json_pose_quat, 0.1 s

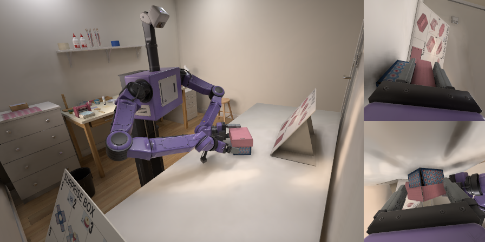R 490 -91 63, 39 78 -50, -89 45 0, 94. L 512 82 80, 94 33 0, -1 1 100, 47. Camera 672 -899 552, -44 82 -37, 90 44 -9
{"right": {"position": [0.490, -0.091, 0.063], "rotation": [0.427, -0.455, 0.736, 0.263], "gripper": 0.094}, "left": {"position": [0.512, 0.082, 0.080], "rotation": [0.414, 0.404, 0.579, 0.575], "gripper": 0.047}}

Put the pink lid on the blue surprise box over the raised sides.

{"left": {"position": [0.512, 0.082, 0.067], "rotation": [0.412, 0.405, 0.580, 0.575], "gripper": 0.035}}
